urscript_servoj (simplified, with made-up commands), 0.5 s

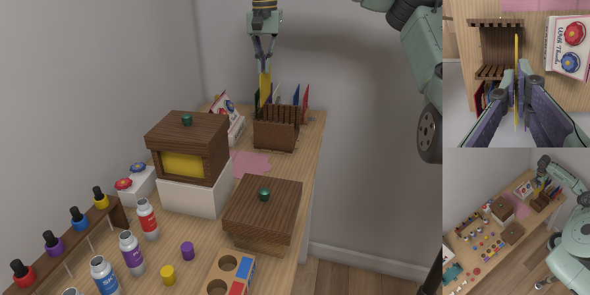R joints 85 113 -73 90 117 -104 103, 633 -267 229, 0 5 -100, 100 -1 0, 2. Torso joints 618. Base. Camera 426 545 497, 35 -77 -53, -93 -36 -9
servoj([1.4768, 1.9745, -1.2820, 1.5748, 2.0448, -1.8215, 1.8036])
rq_move(250)
set_torso([0.618])
set_base([0.000, 0.000, 0.0000])

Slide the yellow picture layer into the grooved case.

servoj([1.4721, 1.9462, -1.2993, 1.6425, 2.0349, -1.7753, 1.8567])
rq_move(254)
